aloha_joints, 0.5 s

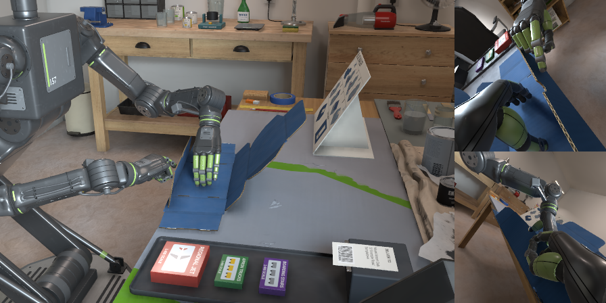R joints -2 31 -14 113 81 -45 -54, 407 -91 748, 30 49 -82, 41 71 58, 0, tips 33 78 95, 26 106 123, 5 41 64, -10 37 59, -22 38 54. L joints 43 11 -39 79 62 -82 -49, 493 2 737, 1 0 -100, -5 100 0, 79, tips 15 0 124, 21 -94 125, 4 -94 125, -12 -95 121, -28 -96 107. Torso joints 327. Base. Camera 768 -1213 1324, -15 91 -38, 99 17 0
[0.744, 0.195, -0.682, 1.373, 1.079, -1.427, -0.853, 0.82, 0.015, 0.000, 0.124, 0.021, -0.094, 0.125, 0.004, -0.094, 0.125, -0.012, -0.095, 0.121, -0.028, -0.096, 0.107, -0.040, 0.534, -0.248, 1.978, 1.407, -0.793, -0.942, 0.00, 0.033, 0.078, 0.095, 0.026, 0.106, 0.123, 0.005, 0.041, 0.064, -0.010, 0.037, 0.059, -0.022, 0.038, 0.054, 0.327, 0.000, 0.000, 0.000]

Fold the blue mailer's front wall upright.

[0.812, 0.176, -0.670, 1.318, 1.084, -1.458, -0.833, 0.88, 0.015, 0.003, 0.124, 0.021, -0.097, 0.125, 0.004, -0.097, 0.126, -0.012, -0.098, 0.121, -0.028, -0.098, 0.106, -0.124, 0.706, -0.141, 2.175, 1.341, -0.903, -0.705, 0.00, 0.033, 0.078, 0.094, 0.028, 0.109, 0.122, 0.005, 0.041, 0.064, -0.010, 0.037, 0.059, -0.021, 0.038, 0.055, 0.326, 0.000, 0.000, 0.000]
